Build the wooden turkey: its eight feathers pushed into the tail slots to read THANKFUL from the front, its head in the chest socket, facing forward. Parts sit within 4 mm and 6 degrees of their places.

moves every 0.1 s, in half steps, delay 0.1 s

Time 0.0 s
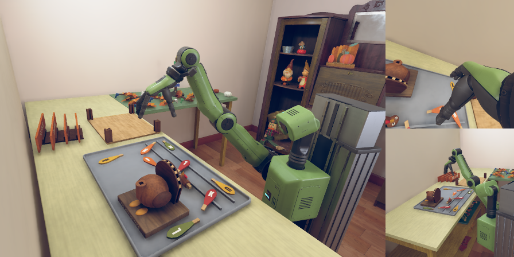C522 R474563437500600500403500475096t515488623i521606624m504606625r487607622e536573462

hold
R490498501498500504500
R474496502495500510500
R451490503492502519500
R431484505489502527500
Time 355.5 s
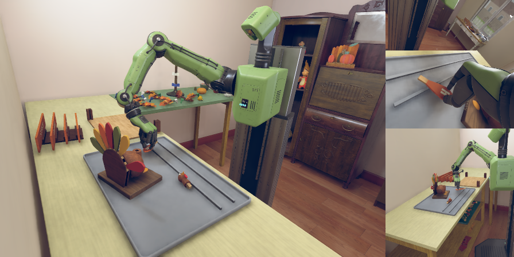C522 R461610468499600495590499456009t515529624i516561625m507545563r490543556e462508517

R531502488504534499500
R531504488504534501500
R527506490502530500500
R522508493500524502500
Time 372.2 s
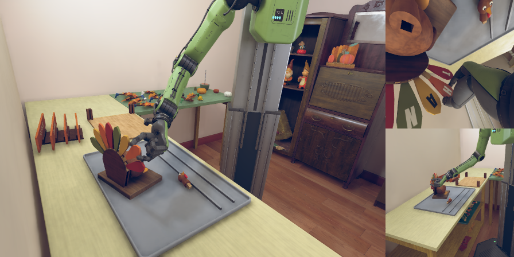C522 R465578397446489417551574457017t515525624i515568625m507545563r490543556e495528508

R494506503
hold
hold
R499502501500500500500
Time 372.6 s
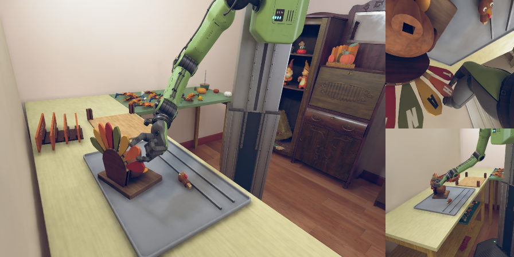C522 R465578397445490417551575457017t515525624i515568625m507545563r490543556e496528508

hold
hold
R499502501t502511498i502488497
R499502504t499500500i499500500
R500500503t500499500i500501500
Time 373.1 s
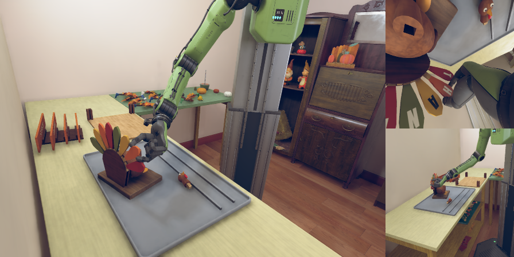C522 R465579397445489417551575457018t514524625i515569626m507545563r490543556e496528508

R501498501t500498500i500503500
R503498500500500500500t501497500i501502500
R504496499
R509492497i500501500
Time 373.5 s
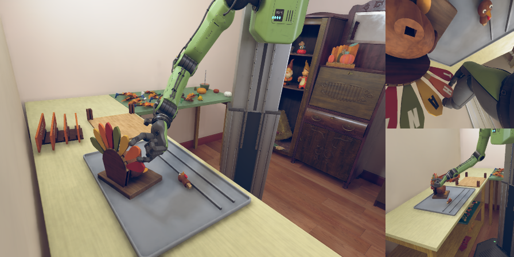C522 R465578397445490417551575457022t515521624i515572626m507545563r490543556e495528509

R510490496t500506500i500495500m499498512r500497510
R510488493500500500500t500506500i500494500
R513484490t500506500i500494500
R513484490t500501499i500497499
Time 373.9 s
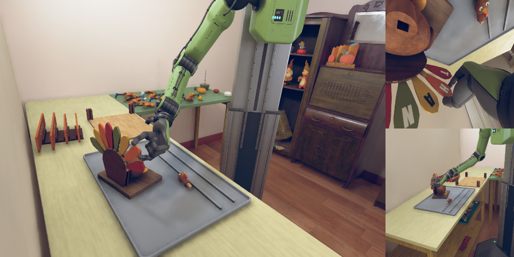C522 R467576396445490417551575457014t515527625i515567626m506543574r490540566e495527509

R511486489t501508498i501491498m500501499r500501499
R509490492t501514497i502486496m500500497r500500497
R506492494t500500501i500500501m500500501r500500501
Rt500499501i500501501m500500501r500500501
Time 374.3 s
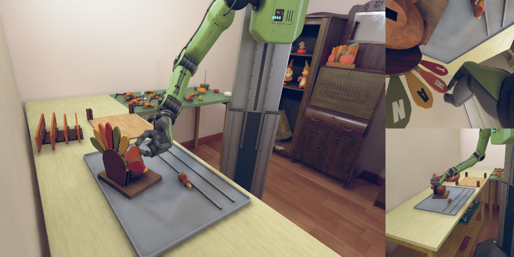C522 R469574394445490417551575457000t516536623i517557624m506543573r490540564e496528509

Rt500503499i500498499m500500498r500501498
Rt500497500i499503500m500500501r500500501
hold
Rm500500502
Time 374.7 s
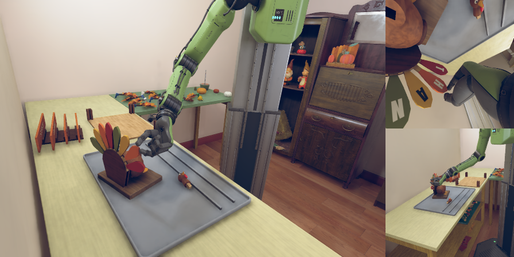C522 R469573394445490417551575457006t515532623i516562625m506543574r490540566e496528509

hold
Rt500503501i500498501
Rt500504501i500497501
Ri500495500
Rt500504499i501495499r500500499
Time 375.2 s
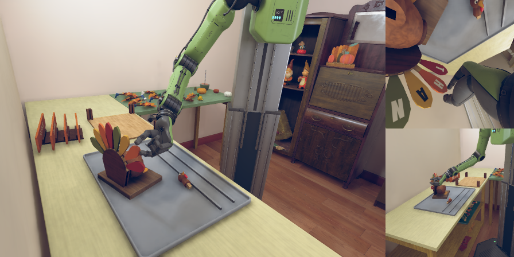C522 R469574394445490417551575457005t515533625i516561626m506543575r490540566e496528509

R500500500t501510497i502489497m500500498r500500498
R499502501t500501500i500500501m500501500r500500499
Ri499503501r500500501
R494504503t499497501i499504501m500500501r500500501
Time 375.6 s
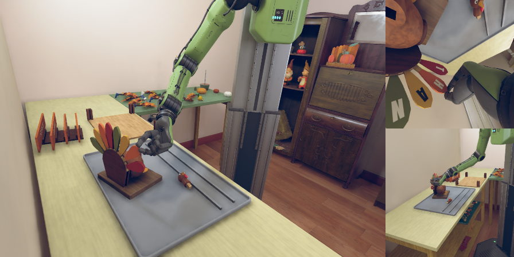C522 R469574394445490417551575457000t516538623i517555625m506543573r490540565e496528509

R493506504
R493508504
R494510506t501500500
R493510507i500500499
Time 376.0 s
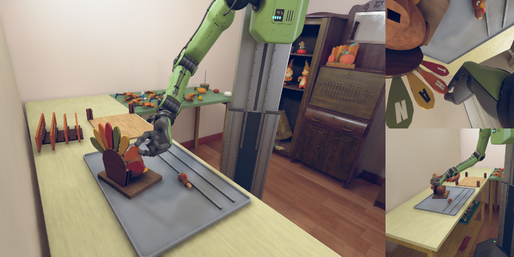C522 R468575395445490417551575457001t514535624i516559626m506544575r490540566e496528509

R491510506i500499499
R491510506
R493508504
hold
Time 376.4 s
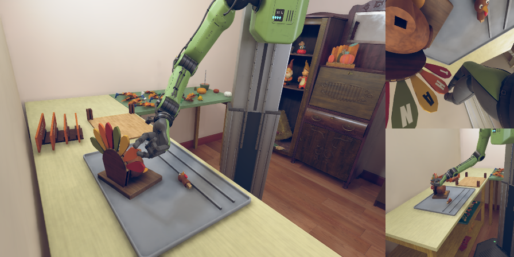C522 R467576396445490417551575457001t514535624i516559625m506544575r490540566e496528509

Rt502501500
hold
hold
R511492503500498500500t502491500i499509500
R527482505501498496500t502485500i499514500
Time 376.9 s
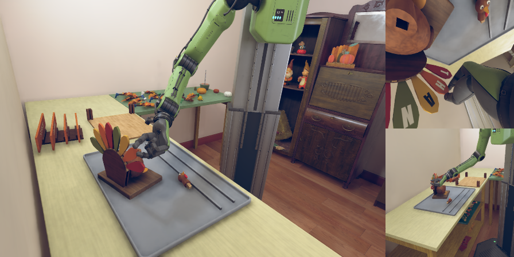C522 R467577396445490417551574457002t514535624i516559625m506544575r490540566e495527509

R542478509504506479500t501487500
R549480516506516460500t499495500i500505500
R544490516506526449500t499500500i500499500
R532498513506534443500t499502500
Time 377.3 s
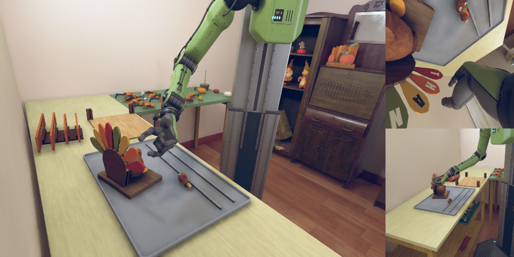C522 R475573399439504421562565455021t516522624i515572625m506544574r490540566e496526514

R523504509505538442500i500499500
R518506510503540443500
R515508510502542445500
R514508511501544446500
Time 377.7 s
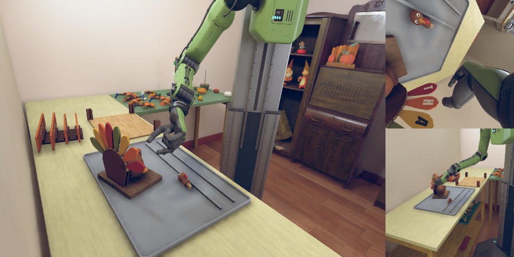C522 R479576402427535441568539438019t515523624i515571625m506543574r490540566e498528514

R513508510501546446500
R511508511499548448500
R511510511499550450500
R511510511499550453500
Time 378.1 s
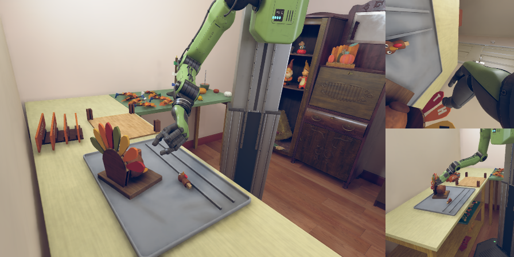C522 R481578405429560463556517419019t515523624i515571625m506543574r490540566e499529512

R511510511498552452500
R510512513498554455500
R510512513496554456500
R511512514495554458500
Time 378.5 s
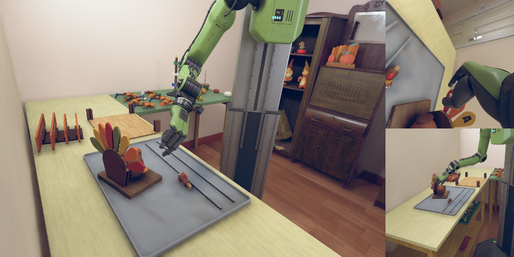C522 R484581409445582487525502403019t515523624i515571625m506543574r490540566e500530510

R511514514496556459500
R510516516496558462500
R511516517495558463500
R511518517495560463500
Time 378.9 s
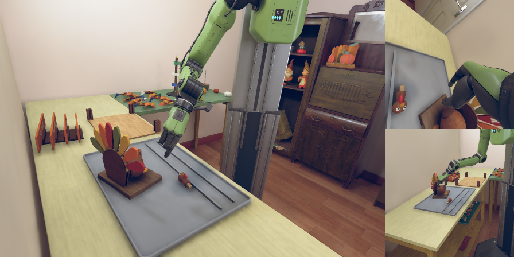C522 R488586413473596503478497403019t515523624i515571625m506543574r490540566e502531508

R514520517495560466500
R514524517495560466500
R517528517493562467500
R518534519495562469500
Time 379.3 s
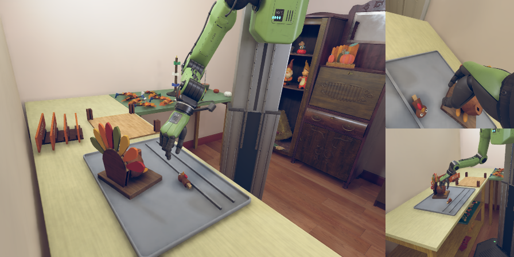C522 R492590417501600505438505422019t515523624i515571625m506543574r490540566e505533508

R520548517493556470500
R522562514495548474500
R520560509496528482500
R514546503497510491500
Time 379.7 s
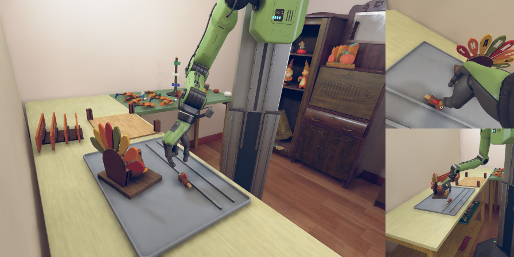C522 R497602420522597497415518450019t515523624i515571625m506543574r490540566e511536507

R507526501
R503510500500500500500
R500500500
hold
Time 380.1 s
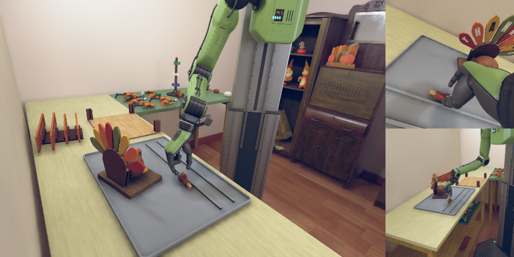C522 R498606420525597495415520451019t515523624i515571625m506543574r490540566e512536507

hold
hold
R501514499503498500500
R504528499504498499500
R507534499503500497500
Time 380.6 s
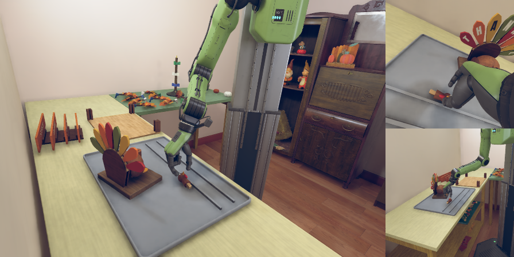C522 R499608420525597497415520451019t515523624i515571625m506543574r490540566e513537506

R508532500497500497500
R507526501494500497500
R506522503494502497500
R503514500496502499500
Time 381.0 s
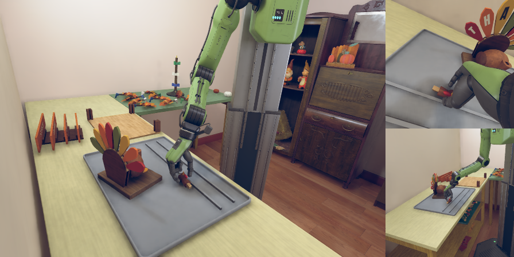C522 R500615420528596495416522451019t515523624i515571625m506543574r490540566e516538505

R503510500496502499500t500504500i500496500
Rt500512500i501488500
Rt500507500i500492500
R500500500t500506499i500494499m500500499r500500499
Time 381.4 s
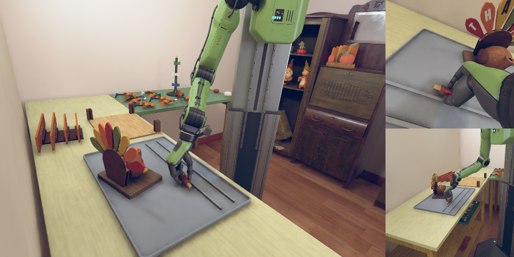C522 R501616420529595493416522451008t515531625i516563626m506543574r490540566e516538505

Rt501509497i501491497m500500497r500500497
Rt501514495i502487495
R500500500m500500497r500500497
Rt501514496i502487496m500500497r500500497
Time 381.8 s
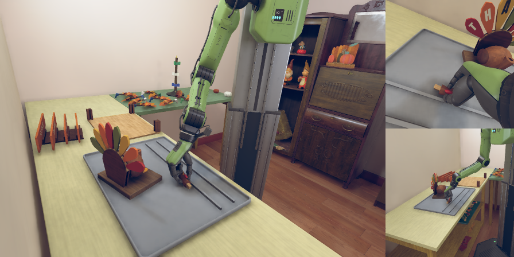C522 R501616420529595493416522451006t515532624i516562625m506544571r490540563e516538505

R500500500m500500497
Rm500500497r500500497
Rm500500497
Rm500500497r500501497
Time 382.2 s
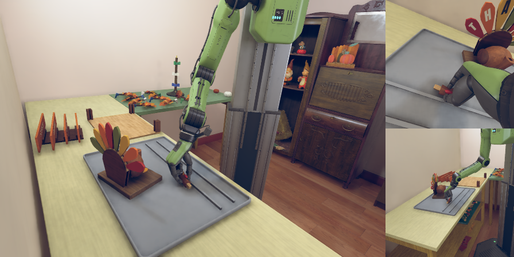C522 R501616420529595493416522451006t515532624i516562625m506544567r490540559e516538505

hold
R500498500t501516495i502485495m500500497r500501498
R500486500t502519494i503482494r500501499
R499472499501500501500i503482493m500501498r500501499
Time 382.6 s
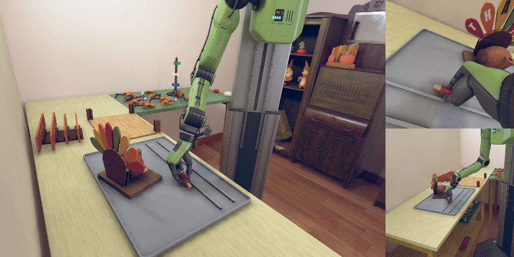C522 R501615420529596493416522451005t515532624i515562625m507544564r490542557e516538505

R496460496500494506500t502519493i503481493r500501499
R493452493498484510500m500501499r500501499
R487452487496466518500
R483456483494450525500
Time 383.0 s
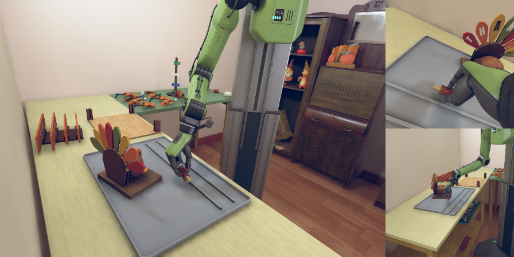C522 R499607419524597494419516444006t515533624i515561625m507545563r490543556e513537507

R480462483493442532500
R480466483491440534500
R483470483491442537500
R483474483490442538500
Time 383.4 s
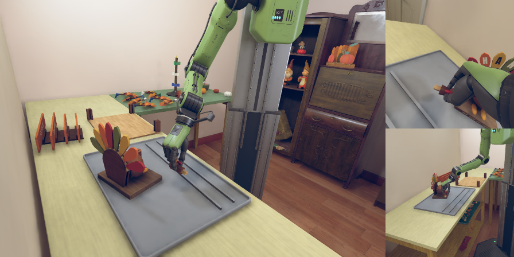C522 R494599415502600494448496415006t515533624i515561625m507545563r490543556e508534510

R482476484491444540500
R483478486491444542500
R483476486490446544500
R483478489488448545500
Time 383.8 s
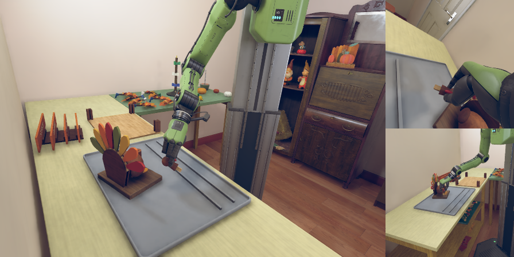C522 R489593411474595481496479402006t515533624i515561625m507545563r490543556e503530514

R485478490488448548500
R485480490487450549500
R485480490485452551500
R483478491484454552500
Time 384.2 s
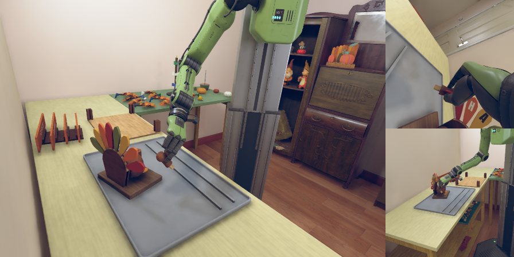C522 R485588408453578458540477411006t515533624i515561625m507545563r490543556e499528516

R483478491484458552500
R482478493482460554500
R484480496482464554500
R486480497482468551500
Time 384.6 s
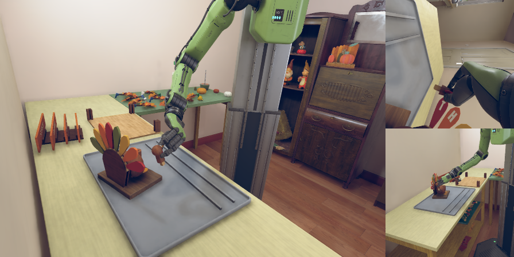C522 R481582405443550434571489430006t515533624i515561625m507545563r490543556e496525517

R487484498485476539500
R490488498490484527500
R496494499494492514500
hold
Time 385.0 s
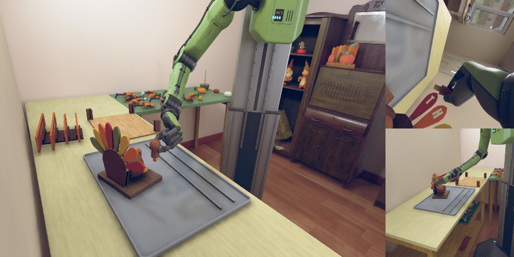C522 R479579405444532424580500441006t515533624i515561625m507545563r490543556e494524517

hold
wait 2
B500500495
B500500481
R499500501 B500500462
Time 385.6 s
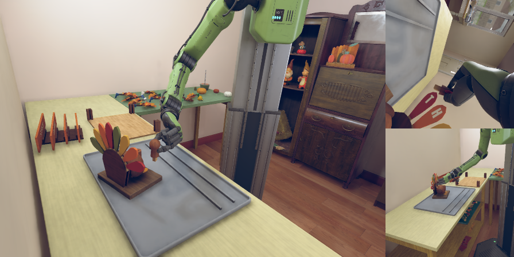C522 R478579405443532424580500440006t515533624i515561625m507545563r490543556e495524517

B500500447
B500500441
R499500502 B500500445
B500500457
